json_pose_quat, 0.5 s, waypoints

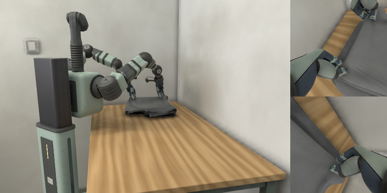R 623 -162 76, -18 -39 -90, 76 53 -38, 2, tips 14 25 105, 18 41 105, 4 39 105, -10 39 102. L 489 -28 75, -17 -39 -91, -89 -34 31, 2, tips 16 -29 105, 19 -45 106, 2 -40 107, -10 -39 103. Base. Camera -752 -1037 419, 79 58 -20, 59 -81 -1
{"right": {"position": [0.623, -0.162, 0.076], "rotation": [0.009, 0.434, 0.874, -0.220], "gripper": 0.002, "thumb": [0.014, 0.025, 0.105], "index": [0.018, 0.041, 0.105], "middle": [0.004, 0.039, 0.105], "ring": [-0.010, 0.039, 0.102]}, "left": {"position": [0.489, -0.028, 0.075], "rotation": [0.213, 0.817, -0.535, 0.035], "gripper": 0.002, "thumb": [0.016, -0.029, 0.105], "index": [0.019, -0.045, 0.106], "middle": [0.002, -0.040, 0.107], "ring": [-0.010, -0.039, 0.103]}, "base": [0.000, 0.000, 0.000]}

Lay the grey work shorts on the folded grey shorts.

{"right": {"position": [0.640, -0.148, 0.064], "rotation": [-0.006, 0.424, 0.860, -0.283], "gripper": 0.000, "thumb": [0.017, 0.060, 0.088], "index": [0.015, 0.020, 0.094], "middle": [0.004, 0.028, 0.099], "ring": [-0.011, 0.039, 0.102]}, "left": {"position": [0.504, -0.013, 0.062], "rotation": [0.277, 0.806, -0.522, 0.026], "gripper": 0.001, "thumb": [0.017, -0.063, 0.087], "index": [0.016, -0.023, 0.095], "middle": [0.005, -0.028, 0.099], "ring": [-0.010, -0.039, 0.102]}}
